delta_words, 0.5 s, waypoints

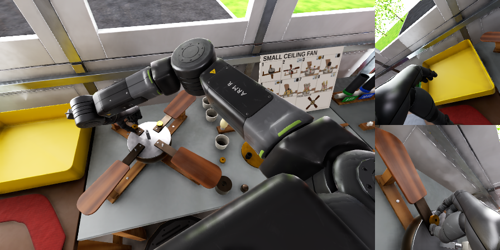R -206 515 391, 24 97 -3, 19 -1 98, 8, tips 15 31 124, 15 63 125, 7 45 63, -10 43 56, -22 42 51. L -520 319 161, 0 100 0, 47 0 -88, 96, tips 15 12 123, 21 -106 124, 4 -106 125, -13 -107 122, -28 -104 102. Base. Head -28 52. Camera 644, 0 79 61, 100 -1 0

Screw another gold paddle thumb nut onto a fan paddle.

R down 1 away 1 cw 29 close 8t502519494i503482494m500500500r500499500l500500500 L right 0 tipaway 0 B500500500 E501500
